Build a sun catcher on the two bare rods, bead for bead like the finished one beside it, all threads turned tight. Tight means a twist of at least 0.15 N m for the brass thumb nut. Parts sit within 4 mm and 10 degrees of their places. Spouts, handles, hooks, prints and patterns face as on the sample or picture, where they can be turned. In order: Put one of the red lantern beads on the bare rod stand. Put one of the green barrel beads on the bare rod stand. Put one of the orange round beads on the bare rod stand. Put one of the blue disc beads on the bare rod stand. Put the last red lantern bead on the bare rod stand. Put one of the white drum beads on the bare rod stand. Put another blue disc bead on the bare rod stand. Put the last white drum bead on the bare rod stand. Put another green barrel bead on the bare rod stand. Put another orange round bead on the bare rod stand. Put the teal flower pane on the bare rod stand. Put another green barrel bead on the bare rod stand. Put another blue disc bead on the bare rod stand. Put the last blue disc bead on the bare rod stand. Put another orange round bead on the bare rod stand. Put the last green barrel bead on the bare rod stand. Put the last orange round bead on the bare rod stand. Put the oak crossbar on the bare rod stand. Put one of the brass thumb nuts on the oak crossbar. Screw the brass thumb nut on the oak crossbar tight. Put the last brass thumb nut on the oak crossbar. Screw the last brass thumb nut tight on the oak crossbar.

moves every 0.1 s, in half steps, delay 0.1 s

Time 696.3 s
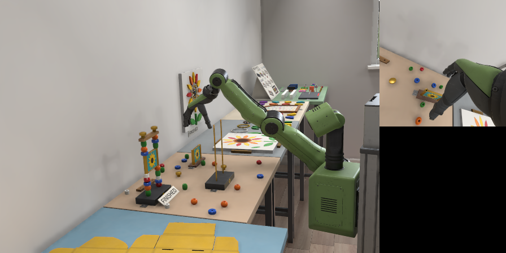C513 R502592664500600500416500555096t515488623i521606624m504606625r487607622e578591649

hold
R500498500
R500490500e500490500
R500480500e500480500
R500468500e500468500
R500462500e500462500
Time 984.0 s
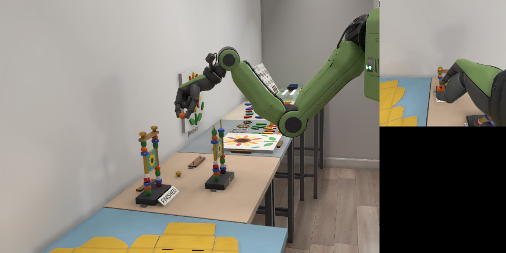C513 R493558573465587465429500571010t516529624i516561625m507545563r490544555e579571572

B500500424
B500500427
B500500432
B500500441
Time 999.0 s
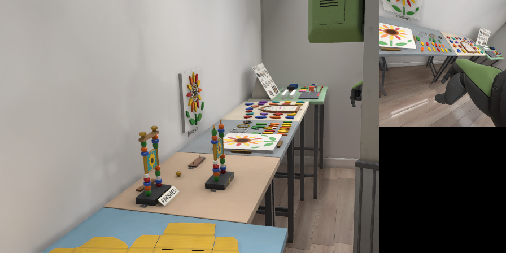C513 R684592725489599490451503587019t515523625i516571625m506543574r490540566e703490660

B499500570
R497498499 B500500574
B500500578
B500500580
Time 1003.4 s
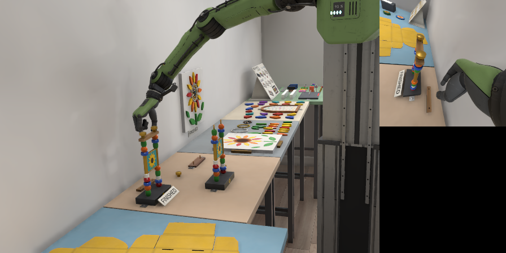C513 R455587616509599490419501441007t515531625i515563626m506543574r490540566e520489632

Rt500505500i501495500
Rt500505500i501495500
Rt500505500i500495500
Rt500505500i500495500
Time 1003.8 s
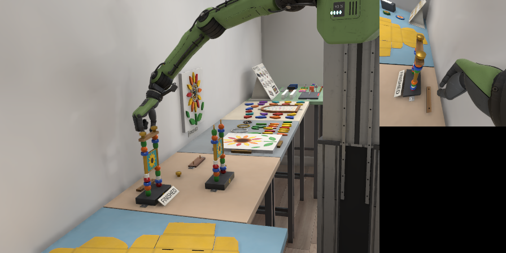C513 R455587616509599490419501441000t515537625i516557626m506543574r490540566e520489632

Rt499505500i500494500
Rt500502499i501497499
Rt500507498i501492498m500500499r500500499
Rt501510497i502490497m500500497r500500497
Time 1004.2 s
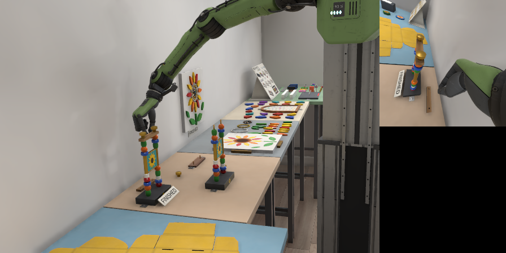C513 R455587616509599490419501441000t515541624i516553626m506543574r490540565e520489632

Rt501506498i501494498
R497492504499498498500i501495498m500500497r500500497
R492476511496494497500t500505498m500500497r500500497
R489468513495492498500m500500497r500501498
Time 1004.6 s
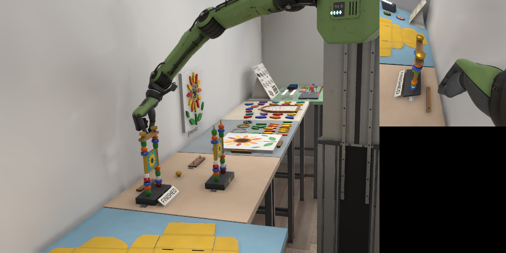C513 R454584618510599489421501439000t515542624i517552626m506543569r490540561e520489631

R488470511495494498500
R493478508497496499500i501495499
Rt501504499
R500496500
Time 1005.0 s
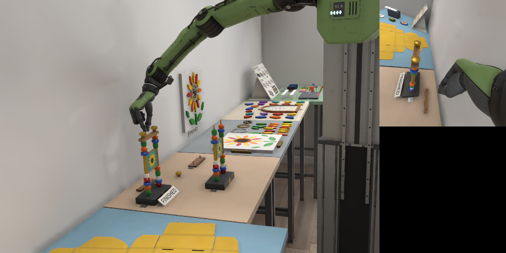C513 R453581619511599487422501437000t515542624i517553626m506543568r490541561e519488631

R500498500500500500500
Rt500505498i500496498
R500500500t500505498
R502504499i500497499
R502512499t500503499i500501500m500500502r500500501e500512500
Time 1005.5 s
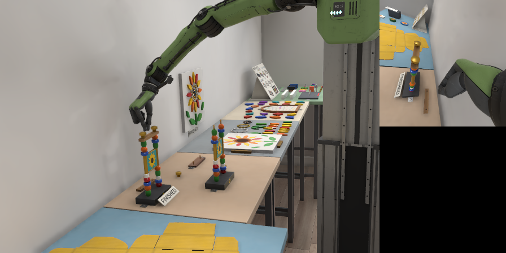C513 R452581619511599487422501437000t515539625i517550625m506543568r490541561e519488631

R500524500m500500503r500500503e500526500
R500538500t500504499i501500500m500500503e499538498
R497548499e501546502
R497558499m500500501e504552503
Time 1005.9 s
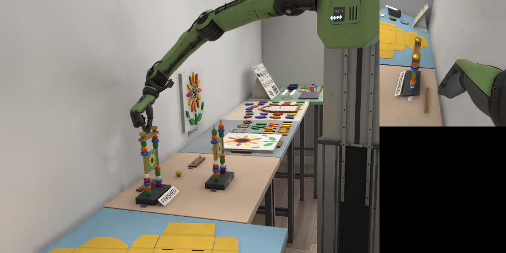C513 R453586619511599487422501437000t515539625i517550625m506543571r490541563e519495631

R500556500m500500501r500499501e504552503
R500552500e503550501
R498548501e500548500
R497550499e500548500
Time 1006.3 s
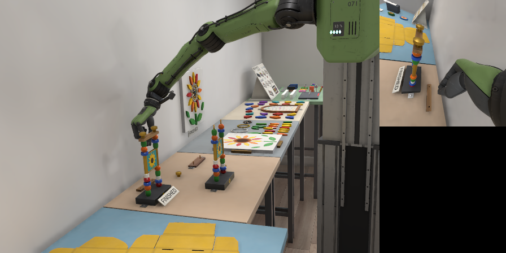C513 R453599619510599487422500438000t515539625i518550625m506543572r490540564e519505631

R497552499e501548502
R497548499e500546500
R498550501i500501500e500548500
R498548501e500546500
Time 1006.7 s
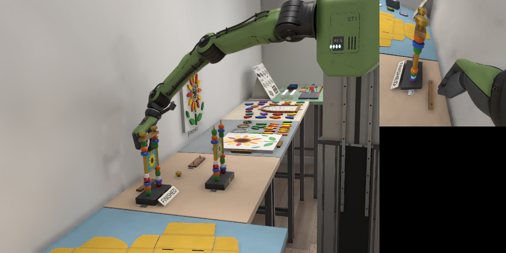C513 R453607619510599487422500438000t515539625i518550625m506543572r490540564e519515631

R498550501t500503499e500548500
R498548501e500546500
R498542501m500500501e497544499
R497530499e496536497
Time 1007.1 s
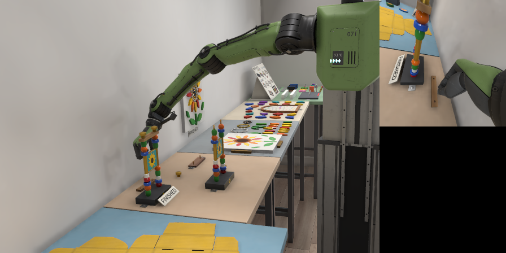C513 R453618619511599487422500437000t515539625i518550625m506543572r490540564e519525631

R497516499e496520497
R500504500
hold
hold
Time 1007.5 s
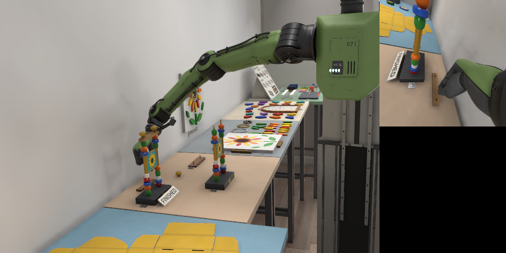C513 R452620619511599487422501437000t515539625i518550625m506543573r490540564e518528631

hold
hold
hold
hold
hold
hold
Ri500502500
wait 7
R502506499503502501500
R502512499504502503500
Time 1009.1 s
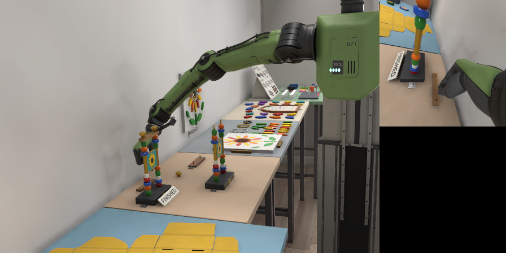C513 R452621619511599488422501437000t515539625i518550625m506543573r490540564e519528631

R502514499505502504500
R500510500503504505500
R500506500
hold
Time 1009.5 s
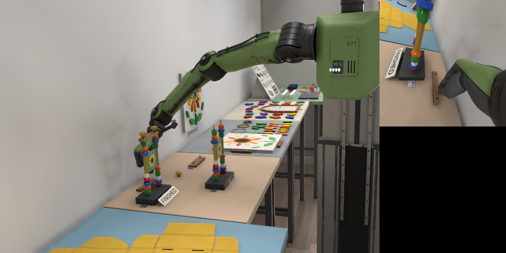C513 R452623619508599490421500439000t515539625i518550625m506543573r490540564e519528631

hold
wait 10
R499510498503502501500
R499518498506506503500
R501524497509508504500
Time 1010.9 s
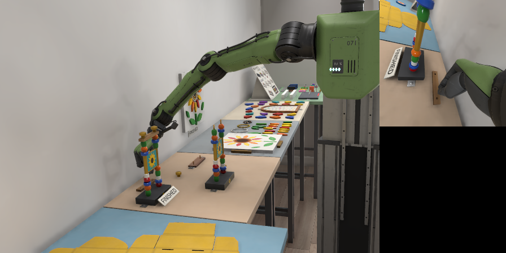C513 R452624619507599491420500440000t515539625i518550625m506543573r490540564e520529631

R502522499510508506500
R503520498508506507500
R502518499508506507500
R502516499508506507500t500503498
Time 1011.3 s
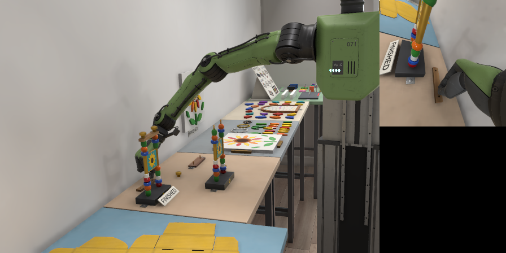C513 R452629619503600497417501445000t515539625i518550625m506543573r490540564e521530632

R502514499507506505500
Ri500501500
Rt501511496i501494497m500500498r500501499
R500506500500500500500t502518494i502487494m500500497r500500497
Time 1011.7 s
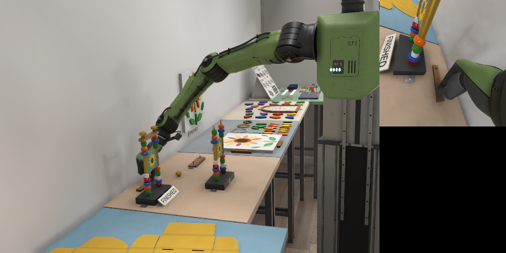C513 R452630619500600501415500447000t514539623i518549625m506543573r490540564e521530632

Rt502519493i502486493m500500497r500500497
Ri500487494m500500497r500500497
Rt503516495i500490495m500500497r500500497
R501504506t504515496i502491496m500500497
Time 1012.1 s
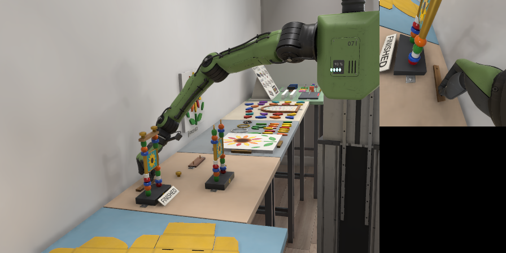C513 R452630619500600501415500447000t511540623i518547624m506543568r490541560e521530632

R505506518496498497500t505514496i501492496m500500497r500501498
R511504528494498497500t504517494i499486493m500500497r500501498
R516506541494498497500
R520506548495500496500t506517494i502484493m500501498r500501498
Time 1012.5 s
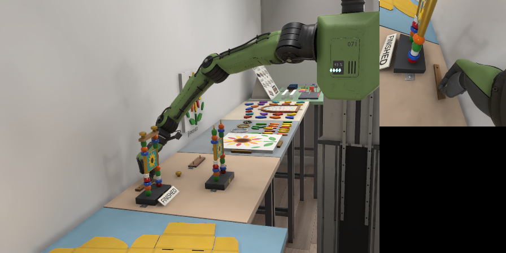C513 R454630623502600498416500446000t509544623i517549625m506543565r490541558e523532633

R521506550495500496500
R521506550m500501498
R521506550496498497500r499501499
R524506551
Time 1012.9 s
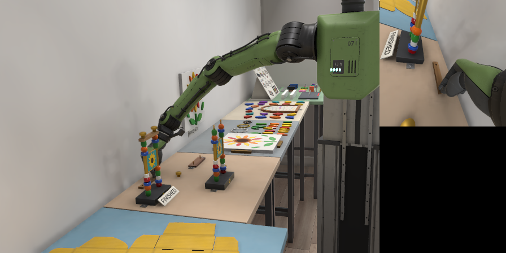C513 R457630631503600496416500446000t509545623i517549625m506545563r490542556e525535635

R524504551
R523504549502502499500
R523504549503502501500
R522502547t508515495
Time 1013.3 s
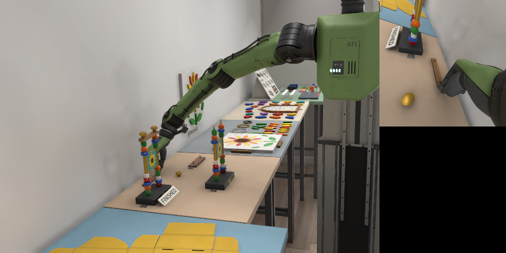C513 R461631642504600495416501446000t508545623i517549625m506545563r489543556e528537636

R521498546504500503500
R519498542504500503500i503486494
R516500537t507509498i501492497m500501499r500501499
R514500529503500501500t506501500i501499500m500501500r501500500
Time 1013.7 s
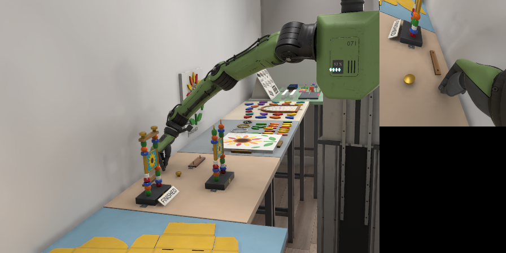C513 R466631652502600497416500446000t509545623i517550625m506545562r489543555e531540637

R506500515i501499500m500499503r501499503
Rt505501499m500498506r500498505
Rm500499506r500498505
Rt504503499i501497499
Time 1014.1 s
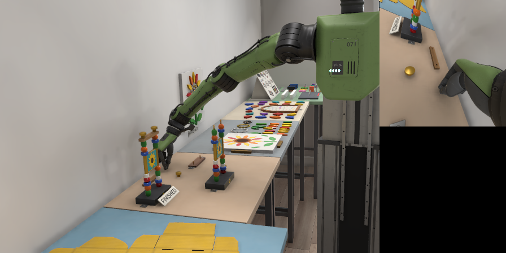C513 R466631654502600498416501446000t510543624i518551626m506544566r490542559e531540637

hold
R501488502497500499500
R501470502494496497500
R498458501490494494500t503503499m500500499
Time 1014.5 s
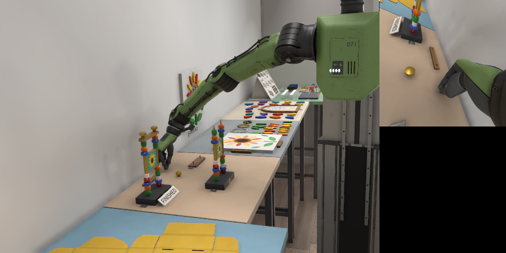C513 R466630654503600497416500446000t511543623i519551625m506544569r490541561e531539637

R498458501492494493500
R500470500493496495500
R500486500
Ri500498499
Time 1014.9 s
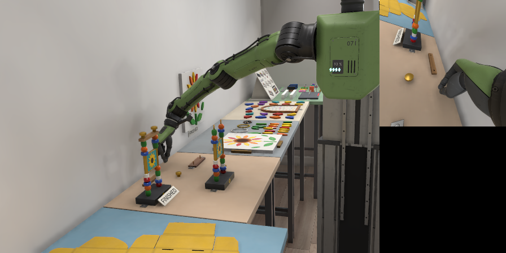C513 R466623654506599491418500443000t511543623i519550625m506544568r490541561e529538637

Rt503502499
hold
R492500482500496500500i501498500
R480502456500490500500
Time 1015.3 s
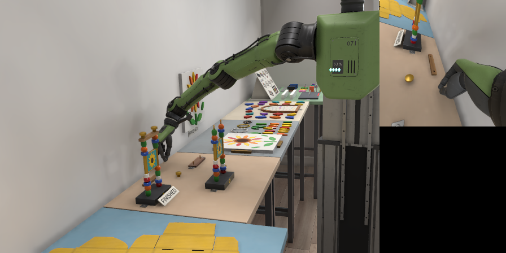C513 R465623651506599491419500441000t511542623i519551626m506544568r490541561e529537637

R468504431502486499500
R463506418503486501500
R460506412505488504500
R462504411506488506500
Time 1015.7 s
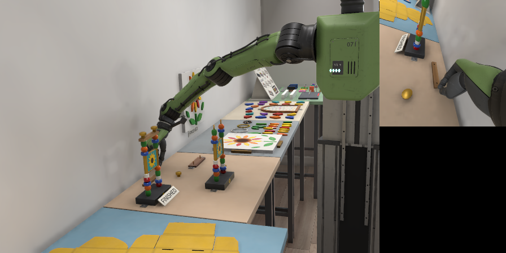C513 R458624637506600494424501435000t511542623i520550626m506544568r490541561e524533634

R463504413508490509500
R463506413509492511500
R462506411510496513500
R462506411509500516500i500499499
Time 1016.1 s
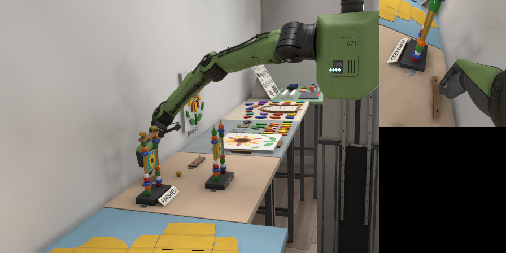C513 R450625617498600501428499431000t511542623i520550626m506544568r490541561e519528631

R468508424504508519500
R477514442498516517500t502502499
R488518466493518513500
R494520485493516508500
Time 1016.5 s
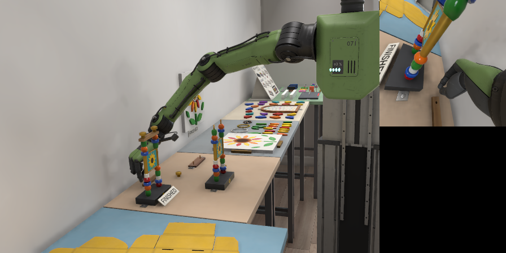C513 R445627607488599501423492437000t511543622i520551625m506544568r490541561e519531630

R498518497492514507500
R501518502493514504500
R504516511
R510510522499502498500
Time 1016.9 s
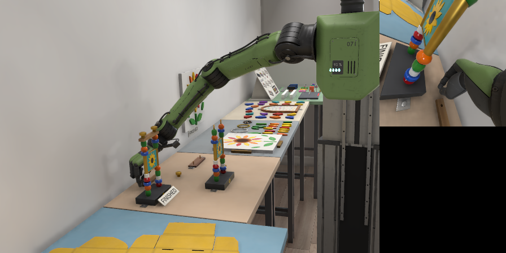C513 R445631608486599498418487445000t511543622i520551625m506544568r490541561e523537631

R513506532501496497500
R513502536503494496500
R514500538503492496500
R514498538502492495500
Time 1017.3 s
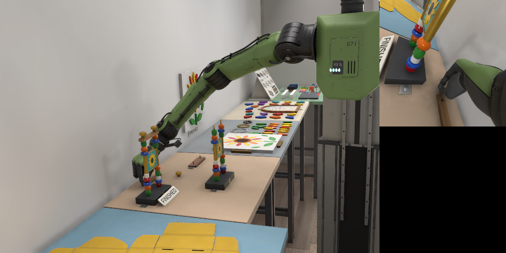C513 R448632614488599499420490441000t511543622i520551625m506544568r490541561e523537632

R514498538502494495500
R513498536503496496500
R513500536503496496500
R514500538
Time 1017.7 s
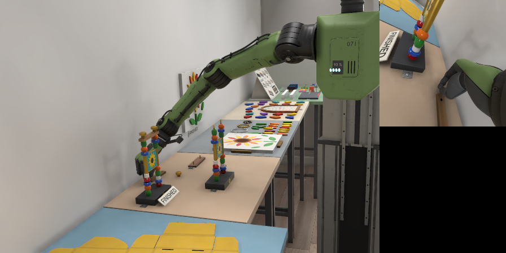C513 R451632623492600500422493438000t511543622i520551625m506544568r490541561e524536633

R512496530501496497500
R510488517503492496500
R504478507502488495500
R502472499503484494500
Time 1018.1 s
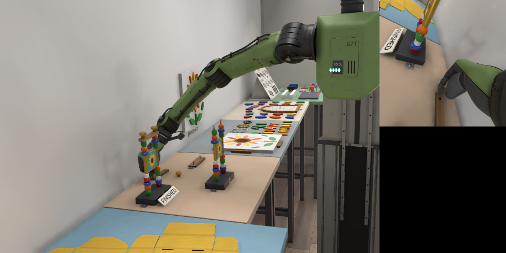C513 R452630626494600500425496434000t511543622i520551625m506544568r490541561e524534633

R500470496505484493500
R500468496507482492500
R501474497505486493500
hold
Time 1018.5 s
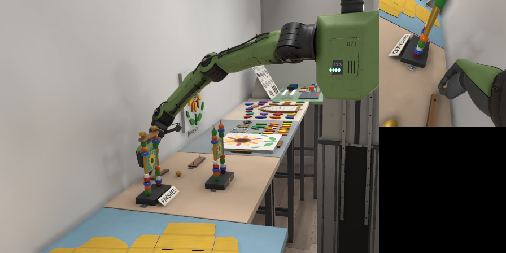C513 R452624626499600503433502426000t511543622i520551625m506544568r490541561e520528632

hold
R500500500
hold
R497494490497496502500t502499500i500501500m500500501
R495486475490492503500t502489501i499510502m500500503r500500502
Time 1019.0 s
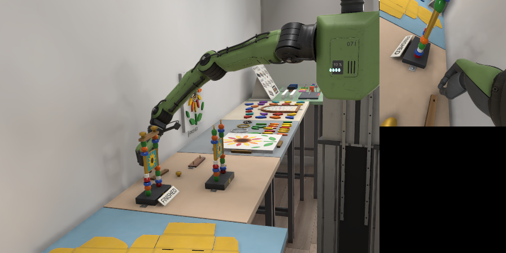C513 R452623624499600502435501424000t512542622i520552625m506544568r490541561e519528631

R489474456482484505500t502479501i498521502m500500505r500499504
R486464439476480507500t501479501i497521501m500500505r500499505
R482458427471476509500t501487500i498513499
R482454419471476509500t501495500i498505499
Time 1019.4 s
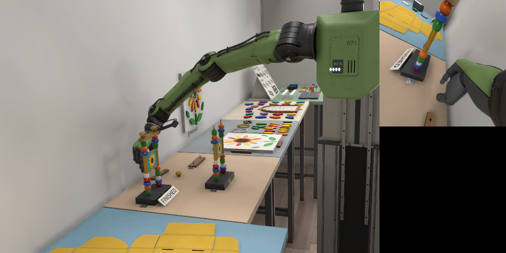C513 R449616611495599484446484417023t514520623i517573626m506544574r490540566e519530630

R481450414472476511500t501499500i499501499
R478446409475478512500t500500501i499499500
R476442408481480511500t500501501i499499500
R475440406486482508500
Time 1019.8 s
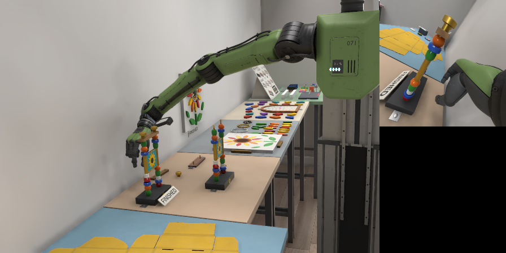C513 R444604592491594468461467414023t514520624i516573626m506544574r490540566e516529627

R472440406492486507500
R469444405501494506500
R463448402508502507500
R465456401511510508500
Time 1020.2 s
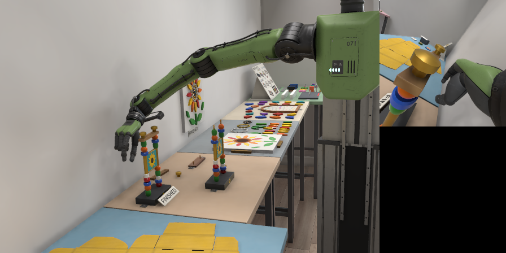C513 R438594575489594469466467412023t514521624i515573626m506544574r490540566e510521622

R468468406510518510500t501501500
R471476415510524513500
R479484429505526518500
R483488441502526520500
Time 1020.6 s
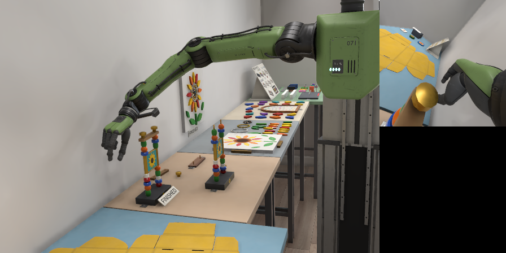C513 R432589556475594478455469417022t515522624i515573626m506544574r490540566e507513618

R487490452498528522500
R491492459497530523500
R496490465495532524500
R499488470494534522500
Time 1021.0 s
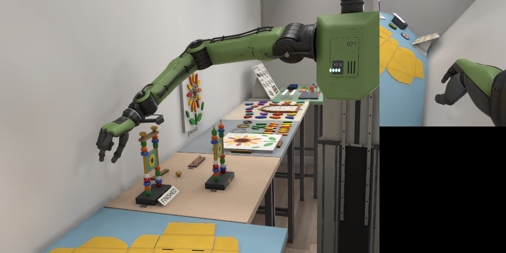C513 R429586548456588484443459429022t515522624i515573626m506544574r490540566e508519620

R503484473494534522500
R504484475495536519500
R506482474496538514500
R506482474498538508500
